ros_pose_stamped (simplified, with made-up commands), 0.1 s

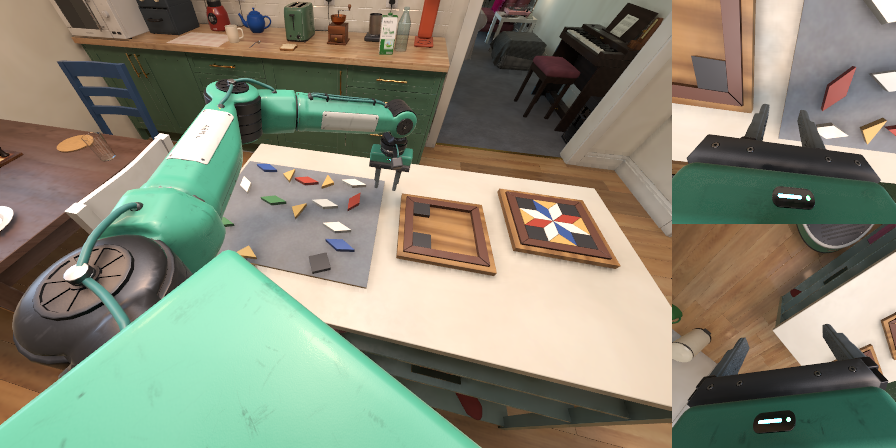R 458 -460 309, 0 0 -100, 0 100 0, 110. L 678 287 75, 0 0 -100, -40 92 0, 43. Base. Head 38 49. Camera 117 46 581, 51 40 -76, 61 -79 0
right_pose: {position: {x: 0.4581, y: -0.4600, z: 0.3094}, orientation: {x: 0.000, y: -1.000, z: -0.001, w: 0.001}}
right_gripper: {position: 0.1100}
left_pose: {position: {x: 0.6778, y: 0.2866, z: 0.0753}, orientation: {x: 0.203, y: -0.979, z: 0.001, w: 0.000}}
left_gripper: {position: 0.0432}
base: {forward: 0.0000, left: 0.0000, turn_left: 0.000}
head: {pan: 0.655, tilt: 0.861}

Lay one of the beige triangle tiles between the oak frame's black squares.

right_pose: {position: {x: 0.4578, y: -0.4598, z: 0.3088}, orientation: {x: 0.000, y: -1.000, z: 0.000, w: 0.000}}
left_pose: {position: {x: 0.6664, y: 0.3385, z: 0.0745}, orientation: {x: 0.198, y: -0.980, z: 0.000, w: 0.001}}
base: {forward: 0.0000, left: -0.0001, turn_left: 0.000}
head: {pan: 0.654, tilt: 0.860}
